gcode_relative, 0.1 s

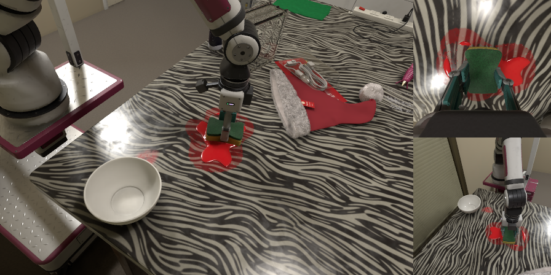R 783 231 31, 1 1 -100, 40 -92 -1, 48. Camera 968 -234 547, -30 59 -75, 84 53 8

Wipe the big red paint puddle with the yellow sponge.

G91 G1 X1.0 Y-3.0 Z0.1 A-0.2 B-0.3 C0.0 S46.4
